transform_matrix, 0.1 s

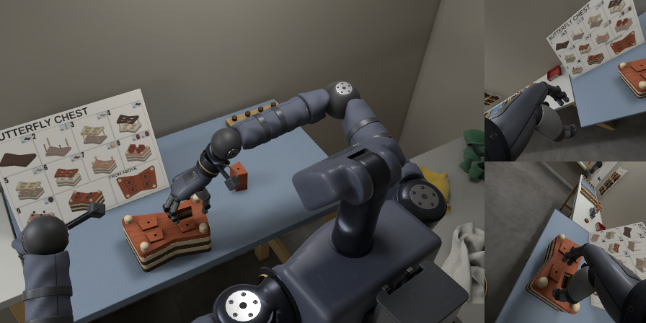R 459 113 125, 0 0 -100, 28 96 -1, 59, tips 15 10 125, 24 84 126, 6 84 126, -10 40 66, -21 39 59. L 421 451 251, 0 0 -100, -100 -10 0, 50, tips 15 -14 124, 23 -79 126, 6 -80 125, -10 -41 66, -21 -39 59. Base. Camera -297 500 1147, 57 -42 -71, -58 -81 1
right matrix: -0.961 0.278 -0.003 0.459 0.278 0.961 -0.004 0.113 0.001 -0.005 -1.000 0.125; gripper: 0.059; thumb: 0.015 0.010 0.125; index: 0.024 0.084 0.126; middle: 0.006 0.084 0.126; ring: -0.010 0.040 0.066; little: -0.021 0.039 0.059
left matrix: 0.099 -0.995 -0.002 0.421 -0.995 -0.099 -0.001 0.451 0.001 0.002 -1.000 0.251; gripper: 0.050; thumb: 0.015 -0.014 0.124; index: 0.023 -0.079 0.126; middle: 0.006 -0.080 0.125; ring: -0.010 -0.041 0.066; little: -0.021 -0.039 0.059
base: 0.000 0.000 0.000

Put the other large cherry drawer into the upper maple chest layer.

right matrix: -0.881 0.473 0.000 0.456 0.473 0.881 -0.001 0.071 0.000 -0.001 -1.000 0.127; gripper: 0.064; thumb: 0.015 0.007 0.124; index: 0.024 0.086 0.126; middle: 0.006 0.086 0.125
left matrix: 0.097 -0.995 -0.001 0.420 -0.995 -0.097 0.000 0.450 0.000 0.001 -1.000 0.252; thumb: 0.015 -0.015 0.124; little: -0.021 -0.040 0.059
